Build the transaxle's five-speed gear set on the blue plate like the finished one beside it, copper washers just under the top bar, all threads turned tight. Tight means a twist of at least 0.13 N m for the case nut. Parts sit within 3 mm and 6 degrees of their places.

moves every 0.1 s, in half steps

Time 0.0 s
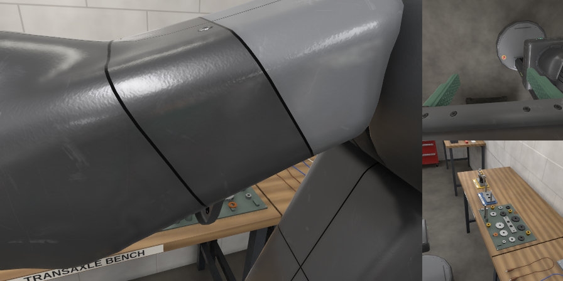C526 R436565271500600500592500538110e528501275

R501500501
B503497500
B511489500
B521478500
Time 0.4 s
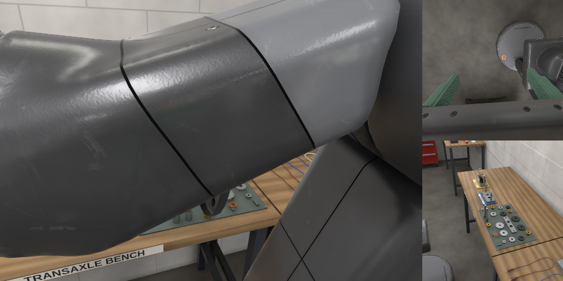C526 R436565273500600501592500538110e529501277

B530467500
B537460500
B540458500
B540459500
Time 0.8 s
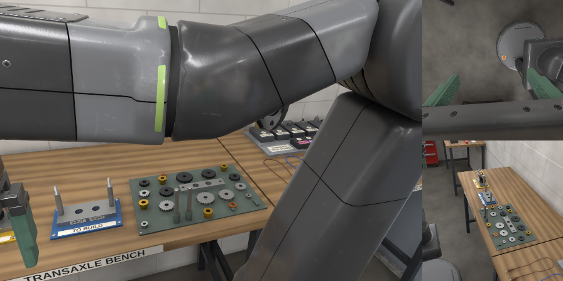C526 R447565297500600500592500538110e538501297

B536462501
B529469501
B520478500
B510490500
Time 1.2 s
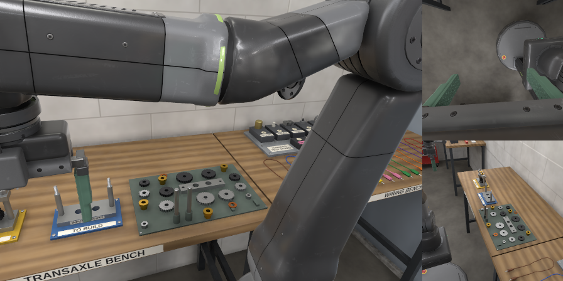C526 R454565312500600500592500538110e545501314

hold
hold
hold
hold
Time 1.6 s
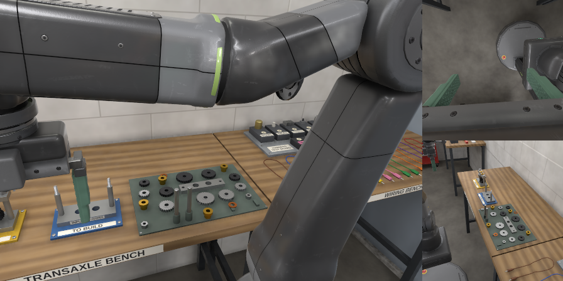C526 R453565311500600500592500539110e545501315

hold
hold
hold
R501474501
R501446501
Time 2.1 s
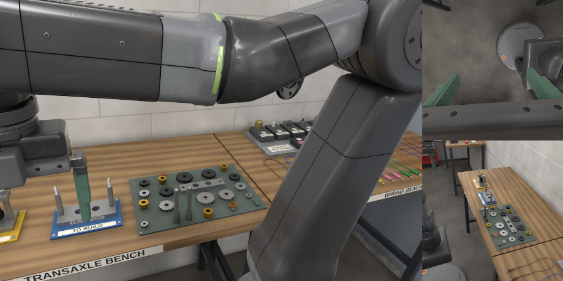C526 R453563311500600500592500539110e546501315

R501418501
R501400501500502500500
R506390508500506500500
R511392518500510500500
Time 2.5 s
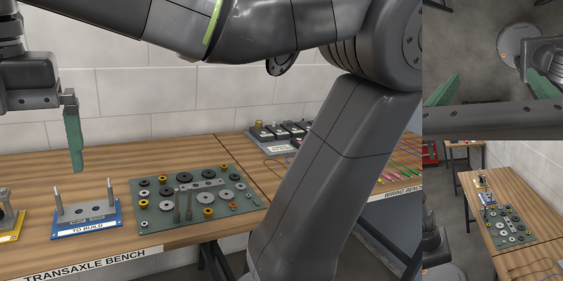C526 R454543312500600500593500537110e545501315

R514418523500510500500
R509460517
hold
hold
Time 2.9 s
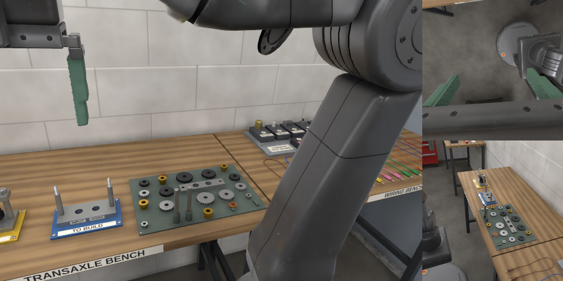C526 R455532315500600500595500533110e544501314

hold
R502514518500502500500
R503532538500506500500
R506550559500510500500
